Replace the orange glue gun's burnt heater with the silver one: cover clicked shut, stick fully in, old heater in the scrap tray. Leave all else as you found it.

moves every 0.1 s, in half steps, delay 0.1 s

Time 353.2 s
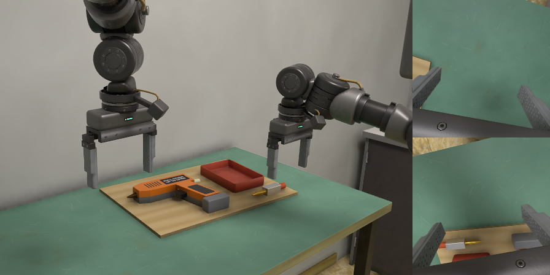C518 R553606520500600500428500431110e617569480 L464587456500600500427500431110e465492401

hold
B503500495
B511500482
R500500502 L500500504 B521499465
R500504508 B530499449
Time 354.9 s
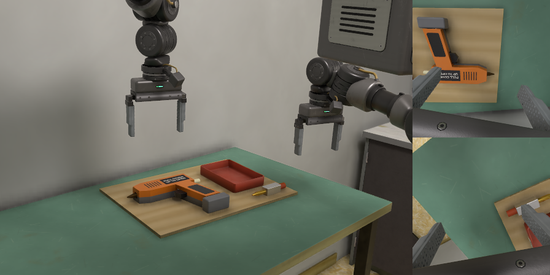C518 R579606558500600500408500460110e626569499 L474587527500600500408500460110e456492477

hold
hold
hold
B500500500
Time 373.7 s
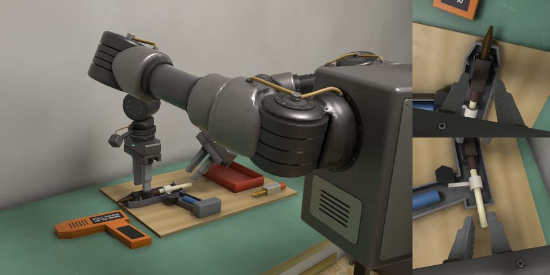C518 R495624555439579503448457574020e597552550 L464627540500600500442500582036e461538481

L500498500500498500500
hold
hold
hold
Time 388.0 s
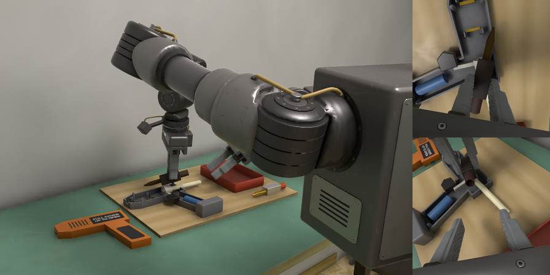C518 R512622558426565486481499598051e625567561 L485623551494600507484492598021e472533491

R633492548500484500463 L608498567505584518500e596484555
R633492546500486500500 L606498567505582520500e600490551
R633492546500486500500 L606496565503582522500e609490547
R631492546500486500500 L604498563503580524500e613494541
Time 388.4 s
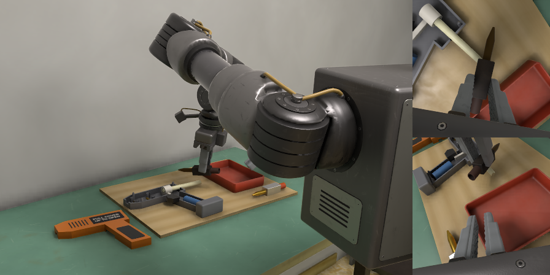C518 R537621568427565479472499596010e648564565 L506622565489598515540490591021e491530502

R623492544500486500500 L588506553501568520500
R611494539498488500500 L569518542502552516500
R581494529498490500500 L539538525500530510500e539540517
R551498518 L516554510502514504500
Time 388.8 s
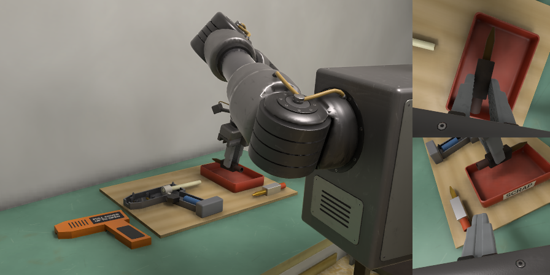C518 R564619577429564472463500593000e668559564 L525624576484596523580499560021e513533510

R522500509 L500550502
L498532500500500500500
R500498500 L500514500
hold
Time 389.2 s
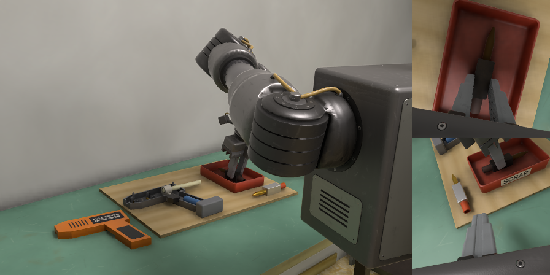C518 R568619579430565470461500592000e670559564 L526632577484596524582500558021e512539511

hold
hold
hold
hold
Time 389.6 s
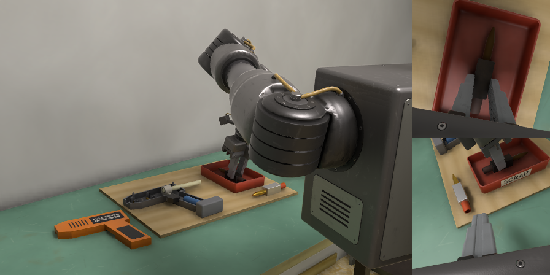C518 R568619579430565470461500592000e670559564 L526632577483596523582500558021e513539511

L500506498500500500515
hold
hold
hold
hold
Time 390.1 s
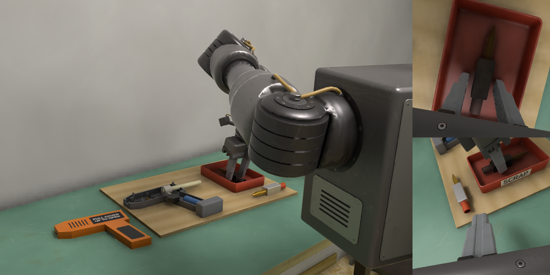C518 R568619579430565470461500592000e670559564 L526633577483596523582501558036e513539511

hold
L500490500
L500478500
L502464498500494498500
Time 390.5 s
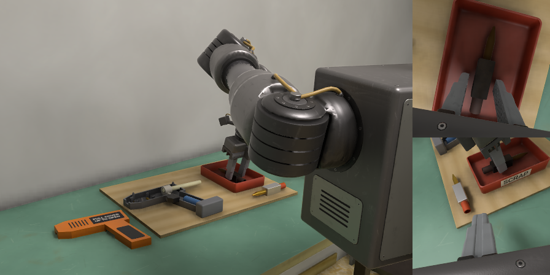C518 R568619579430565470461500592000e670559564 L526632577483596523582500558036e513539511

L510454492500482494500
L520458487500462488500
L533476477501442480500
L541494473501428478500
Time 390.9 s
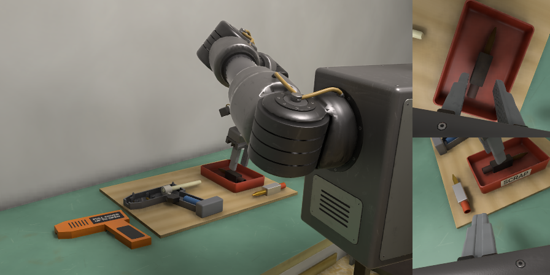C518 R568618579430565470461500592000e670559564 L529624575485597521571496571036e513535510

L545504471499422478500
L545504471497420478500
L545502471495420480500e512506502
L543502469495420482500e516498502
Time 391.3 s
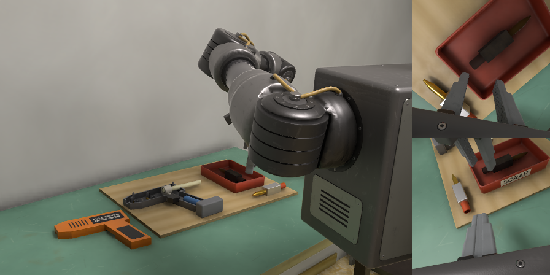C518 R568619579430565470461500592000e670559564 L537624570491599514524489596036e513538511

L545502469492420484500e520494503
L545502469492420486500e518498503
L545502471490420486500e518498503
L539504473490428490500e518500503
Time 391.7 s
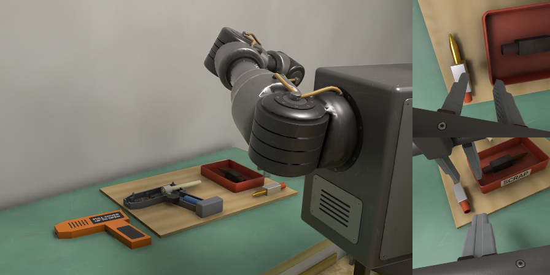C518 R568619579430565470461500592000e670558564 L546625564496600505469494595036e516537511

L529502481492446492500e510496500
L518500489496466496500e504500500
L508500494498484498500
hold
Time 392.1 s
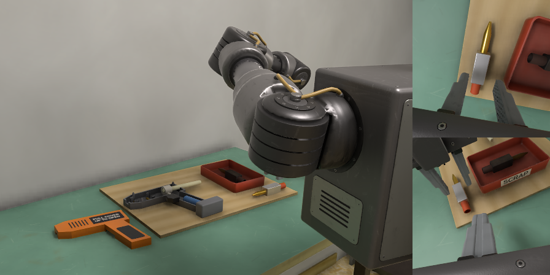C518 R568619579430565470461500592000e670559564 L552625560500600500439500579036e519537512

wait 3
L500498498
L502496498
L502496498
hold
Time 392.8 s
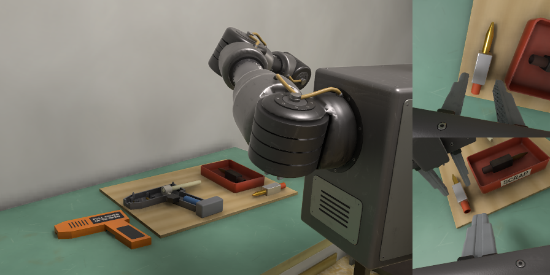C518 R568619579430565470461500592000e670559564 L552625560500600500439500579036e518537512

hold
L500502500
L498516498
L496532496
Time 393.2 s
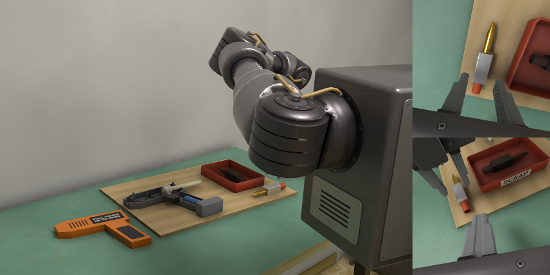C518 R568619579430565470461500592000e670559564 L552626560500600500439500579036e518538512

L496544494
L498542498500500500464
L500528498
L500512500
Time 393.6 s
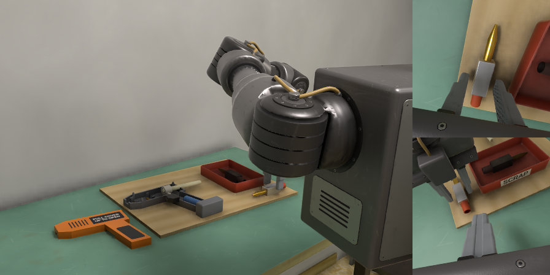C518 R568619579430565470461500592000e670559564 L552633559500600500439500579036e518542512

hold
L500500500
hold
hold
hold
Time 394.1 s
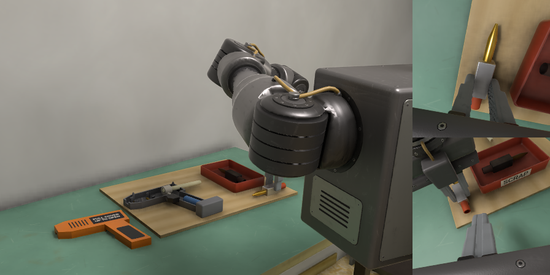C518 R568619579430565470461500592000e670559564 L552634559500600500439500579021e518543512

hold
L500486500
L498468498
L492446498
L480438493e484444490
L450452486e459444483
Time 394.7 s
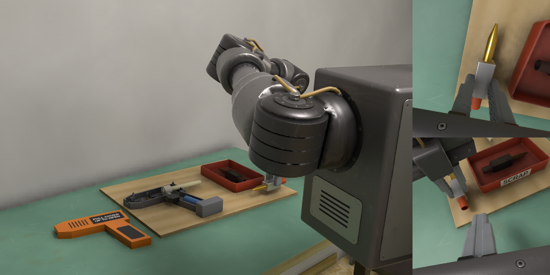C518 R568619579430565470461500592000e670559564 L551627559500600500439500579021e516537511

R498500498 L417476479e429462478
R488500494 L387492473e401480471
R470500487 L371498468e393484463
R445500476 L363500466500498500500
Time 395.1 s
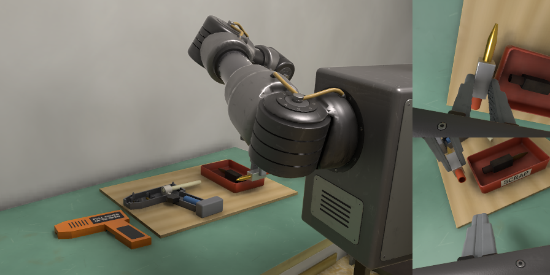C518 R568619578430564470461500592000e669559564 L537622556500600500439500579021e505531508

R421500466 L365500466
R399498455 L365498466
R387500451 L365500466
R382500448 L365500466500498500500
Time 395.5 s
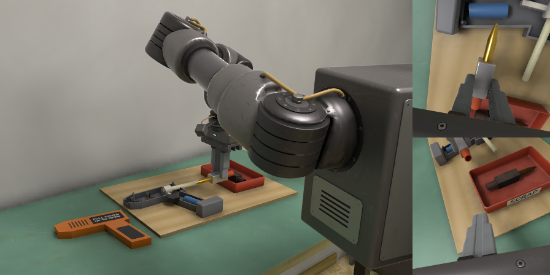C518 R554619572430565470461500592000e659560565 L511622549500600500439500579021e484530498

R382500446 L365500466
R382498446 L365500466
R384498448 L371500466498498502500
R391498453 L391504473
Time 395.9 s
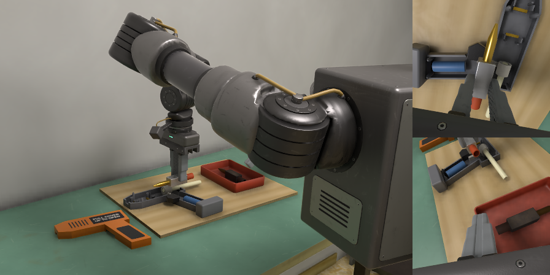C518 R530619562430565470461500592000e639563565 L484622543501600500438500578021e468530487

R405500457 L417510479
R431500470 L450520488
R459500481 L476524493
R482498491 L494518498
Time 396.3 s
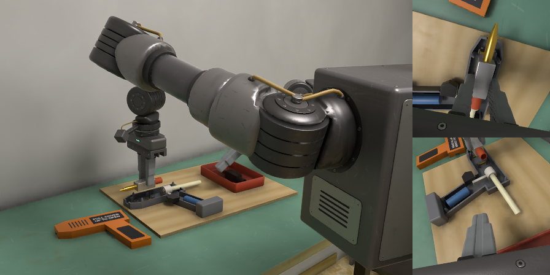C518 R511619553430565470461500592000e621563561 L466624538500600500437500578021e462532481

hold
R500498500
L502500500
hold
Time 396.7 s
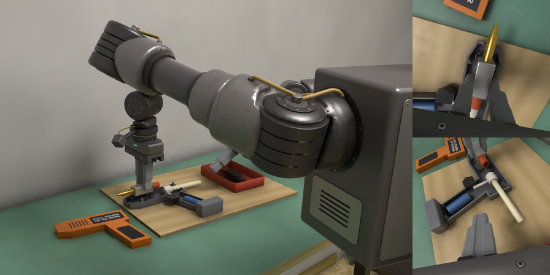C518 R509619552430565470461500592000e619563560 L465626538500600500437500578021e462534481

L502504500502500500500
L504508502
L504512502
L504516500
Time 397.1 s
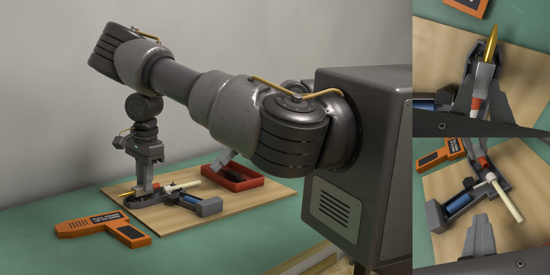C518 R509619552430565470461500592000e619563560 L466627538500600500437499578021e461534481

L502518500
L500518500
L500516500
L500522500
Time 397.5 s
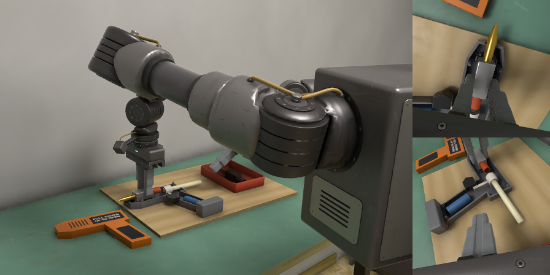C518 R509618552430565470461500592000e619563560 L466630538500600501437499578021e461536481

L500526500500500498500
L500528500e502514506
L500528500e502510504
hold
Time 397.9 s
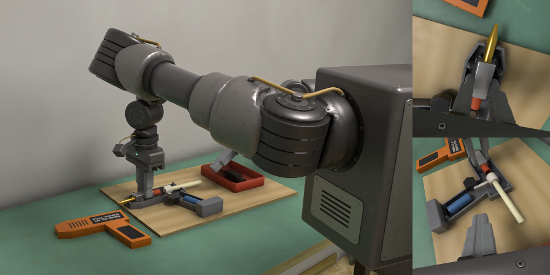C518 R509618552430565470461500592000e619563560 L466632538500600501437499578021e462537482

hold
hold
L500528500
L500530500
hold
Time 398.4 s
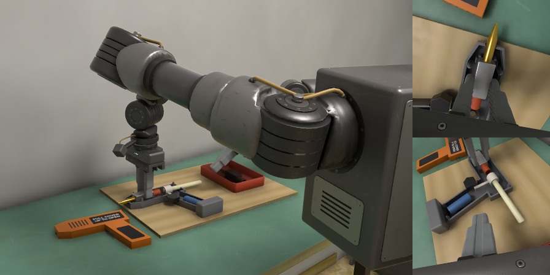C518 R509618552430565470461500592000e619563560 L466632538500600501437499578021e462537482

L500528500
L502520500
L502508500
L502500500
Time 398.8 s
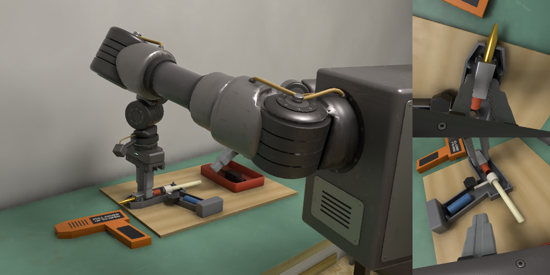C518 R509618552430565470461500592000e619564560 L466632538500600501437499578021e462537482

L502492500
hold
hold
L502494500
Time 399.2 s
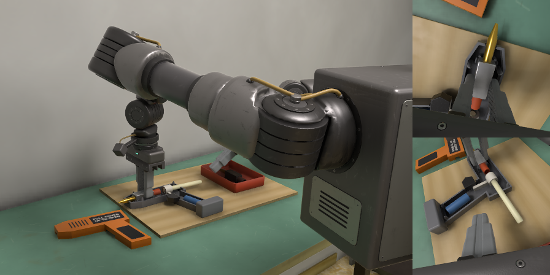C518 R509619553430565470461500592000e619563560 L466631538500600501437499578021e461536482

hold
hold
L500500500
L500504500
hold
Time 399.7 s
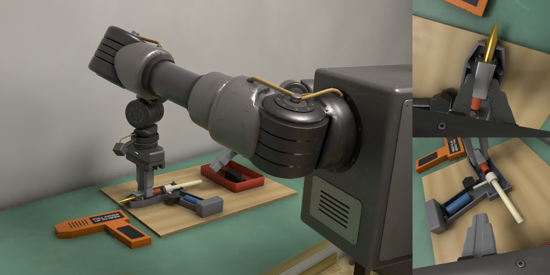C518 R509618553430565470461500592000e619563560 L466632538500600500437500578021e461537482

L500502500500500500515
hold
hold
hold
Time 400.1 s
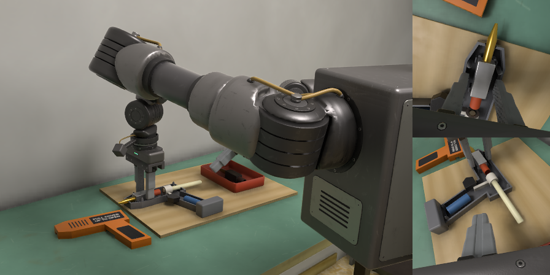C518 R509618552430565470461500592000e619563560 L466632538500600500437500578036e462537482

L500498498
L500486498
L498472498
L490464488500502500500
L477466471500504500536
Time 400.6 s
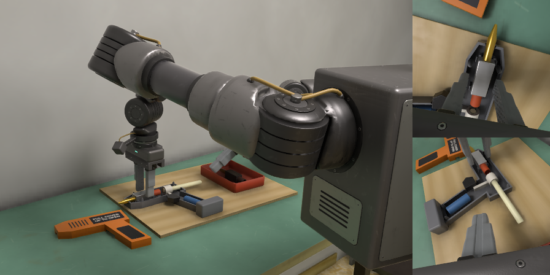C518 R509619552430565470461500592000e619563560 L466629538500600500437500578036e461535481

L452482442500508500500
L432498422500510500500
L419508405500512500500
L415508401500512500500
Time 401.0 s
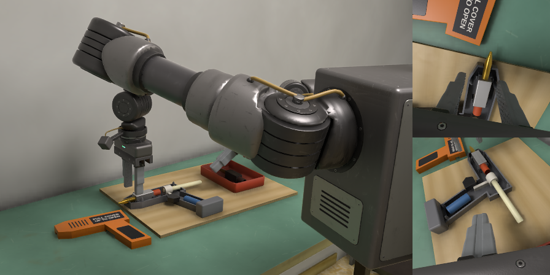C518 R509619553430564470461500592000e619563560 L457625529500600501441500581051e454532471

L417510401500512500500
L427508414500512500500
L444506436500510500500
L465504459
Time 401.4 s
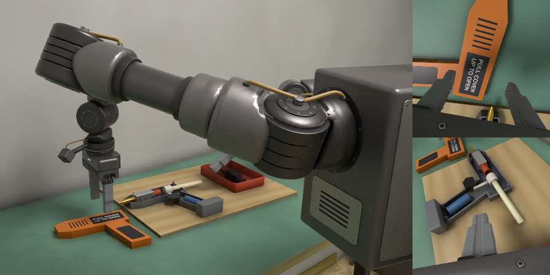C518 R509618552430565470461500592000e619563560 L441627510500600501448499585072e444533453

L485502480
hold
L500498500
hold
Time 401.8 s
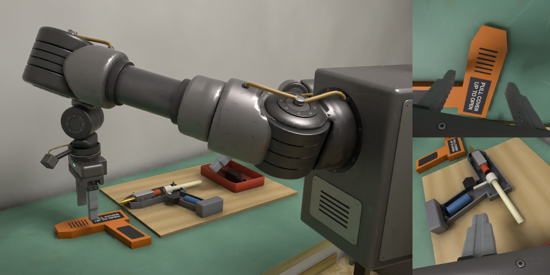C518 R509619552430565470461500592000e619563560 L437628504501600501450499587072e442534447

hold
hold
L498510500498500502500
L496522500e498520506
L496536500e496536508
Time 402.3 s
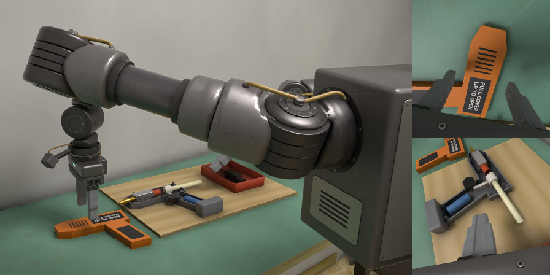C518 R509618552430565470461500592000e619563560 L437628504500600501450500587072e442534448

L496542500e496540508
L500540500
L500530500500500500460
L502518500500500500460
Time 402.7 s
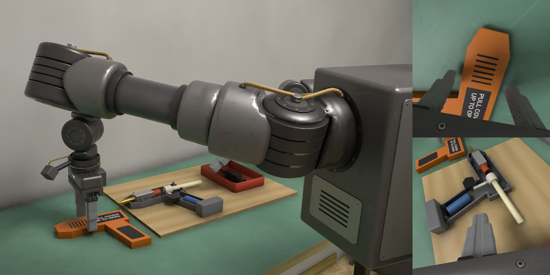C518 R509619552430565470461500592000e619563560 L436636504500600500450500587072e442541449

L500508500500500500460
hold
R500500500 L500500500500502500460
L502500500500502500490
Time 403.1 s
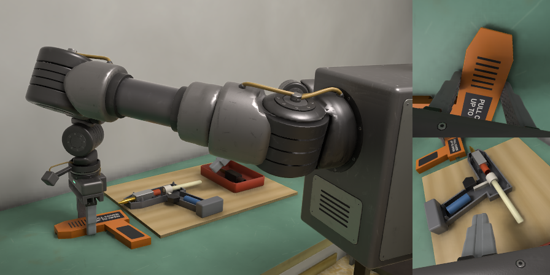C518 R509619552430565470461500592000e619563560 L436638504500600500450500587054e442542450

L502500500500500500490
L500500500500500500490
hold
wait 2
L502484500
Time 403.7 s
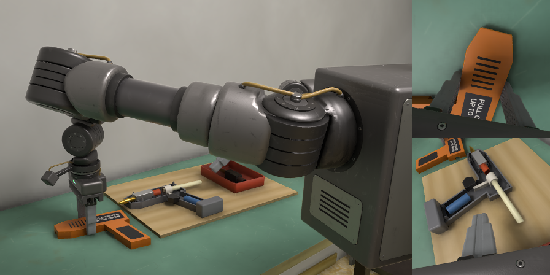C518 R509619552430565470461500592000e619563560 L436638505500600500451500587054e442542450

L502464500
L504434504500498500500
L510420508
L529430531498496500500
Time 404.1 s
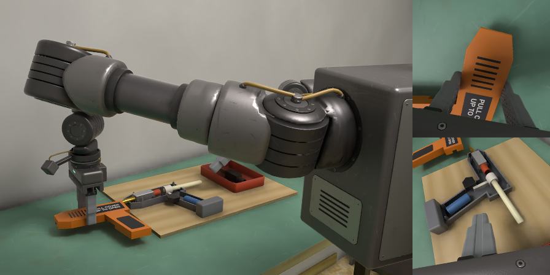C518 R509619552430565470461500592000e619563560 L436630505500600500450500587054e442539449

L550456556498494500500e526470553
L571482584498490500500e539482583
L585494601500488500500
L597500609500488500500
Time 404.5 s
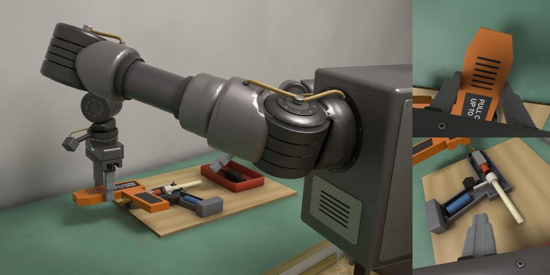C518 R509619553430565470461500592000e619563560 L449622520500600499445501583054e449533463

L597500607500488500500
L585500595500490500500
L568504578502492500500
L543512549502494500500
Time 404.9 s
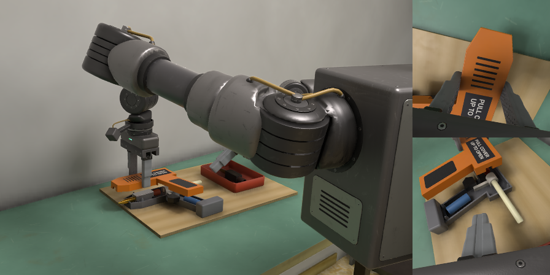C518 R509619553430565470461500592000e619563560 L464622537500600498440501580054e459534478

L521520523
L506516506
hold
hold
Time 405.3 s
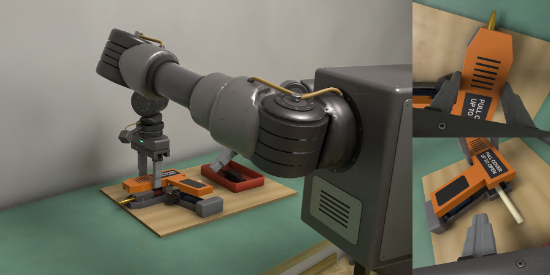C518 R509619552430565470461500592000e619563560 L468625542500600499438501578054e464537484

L502498500
hold
hold
L500506500
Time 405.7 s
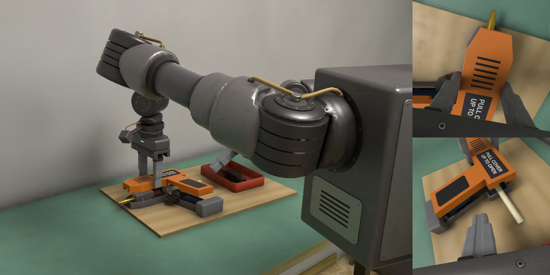C518 R509619553430565470461500592000e619563560 L469625542500600499438500578054e464537484

L502512498
L504516498
L502516498
L502516496
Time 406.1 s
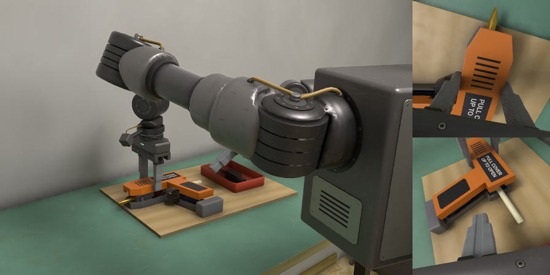C518 R509619553430565470461500592000e619563560 L469627542500600499438500578054e464538485

L504518494
L504518496e498508500
L500518500e500504500
L500512500
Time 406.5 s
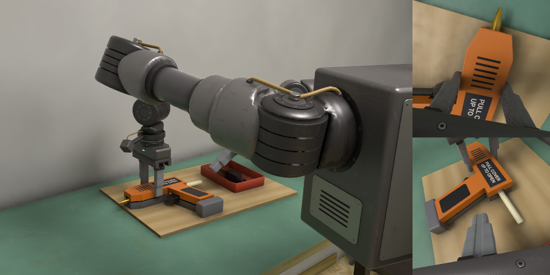C518 R509619553430565470461500592000e619563560 L469631541500600499438500578054e463540484

L500506500500498500500
hold
hold
L498512500
L498520500498500502500
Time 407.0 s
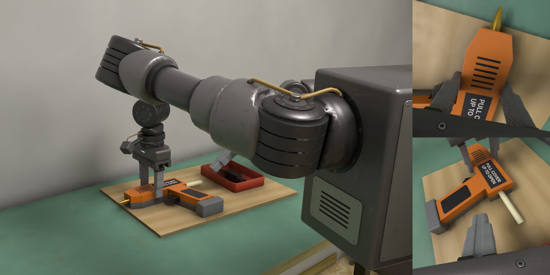C518 R509618552430565470461500592000e619564560 L469631541500600499438500578054e463540485

L498528500
L498536500496500504500
L498538498
hold
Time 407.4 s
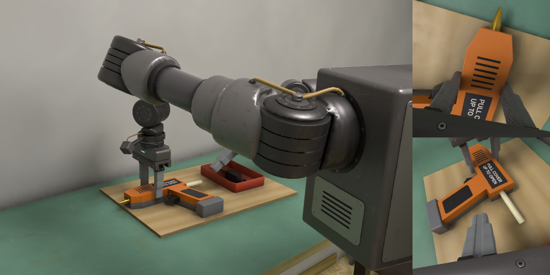C518 R509618552429564471461499592000e619563560 L469631541500600499438500578054e464541485

L498528498498500502500
L498516500
L498502500500500500500
L500492500
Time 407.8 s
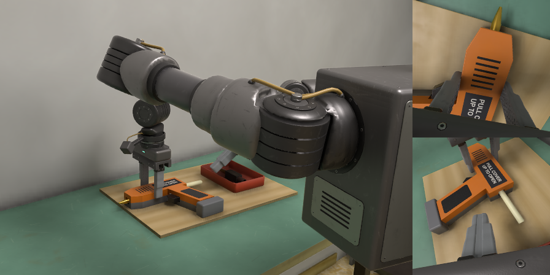C518 R509619552430565470461500592000e619564560 L469631541499600499438500578054e464541485

L500490500
hold
L502492498500500498500
hold
